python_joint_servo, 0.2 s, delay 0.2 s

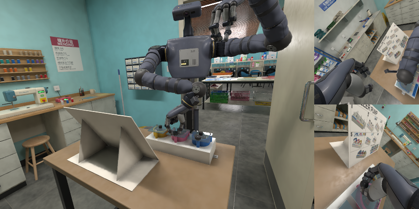R joints 65 8 -91 77 53 -115 159, 501 -76 115, 1 -1 -100, 0 -100 1, 18, tips 16 30 124, 25 62 125, 6 62 125, -11 43 56, -22 42 51. L joints 85 30 -47 89 80 -94 5, 571 102 501, 0 0 -100, -65 76 0, 25, tips 15 -27 124, 24 -67 125, 6 -66 125, -10 -40 66, -21 -39 59. Torso joints 869. Base. Camera 1137 -21 415, -95 -20 -25, -19 98 -7
right.servo_j([1.130, 0.143, -1.586, 1.343, 0.932, -2.015, 2.777])
right.gripper.move(0.018)
right.move_thumb(0.016, 0.030, 0.124)
right.move_index(0.025, 0.062, 0.125)
right.move_middle(0.006, 0.062, 0.125)
right.move_ring(-0.011, 0.043, 0.056)
right.move_little(-0.022, 0.042, 0.051)
left.servo_j([1.483, 0.517, -0.819, 1.560, 1.394, -1.635, 0.084])
left.gripper.move(0.025)
left.move_thumb(0.015, -0.027, 0.124)
left.move_index(0.024, -0.067, 0.125)
left.move_middle(0.006, -0.066, 0.125)
left.move_ring(-0.010, -0.040, 0.066)
left.move_little(-0.021, -0.039, 0.059)
torso.move(0.869)
base.move(0.000, 0.000, 0.000)

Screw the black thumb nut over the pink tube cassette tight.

right.servo_j([1.144, 0.113, -1.581, 1.248, 1.037, -2.023, 2.901])
right.gripper.move(0.002)
right.move_thumb(0.021, 0.062, 0.110)
right.move_index(0.021, 0.045, 0.118)
right.move_middle(0.005, 0.045, 0.117)
right.move_ring(-0.011, 0.044, 0.055)
left.move_thumb(0.015, -0.026, 0.125)
left.move_ring(-0.010, -0.041, 0.065)
